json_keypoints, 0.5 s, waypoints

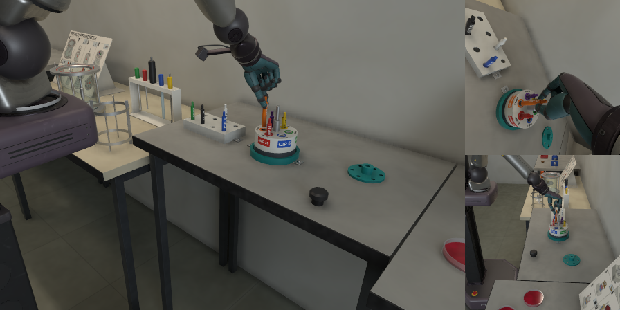R 550 -223 148, 14 -31 -94, 95 30 4, 1, tips 15 35 124, 16 57 126, 7 44 65, -10 42 58, -21 41 52. Base. Camera -222 -680 422, 73 53 -43, 59 -80 2
{"arm": {"points": [533.8, -185.2, 261.1, 540.1, -225.7, 147.8, 560.1, -219.5, 148.7], "thumb": [15.1, 34.8, 124.2], "index": [16.0, 57.4, 125.5], "middle": [6.8, 44.2, 64.6], "ring": [-9.7, 41.5, 58.0], "little": [-21.3, 41.4, 52.3]}, "base": [0.0, 0.0, 0.000]}

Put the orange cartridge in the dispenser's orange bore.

{"arm": {"points": [532.4, -185.6, 242.5, 540.6, -225.9, 129.3, 559.9, -220.0, 130.3], "thumb": [15.8, 41.7, 122.4], "index": [17.1, 51.3, 123.0], "middle": [6.7, 44.1, 64.4], "ring": [-10.0, 40.9, 58.4], "little": [-21.2, 40.6, 52.4]}, "base": [0.0, 0.2, 0.000]}
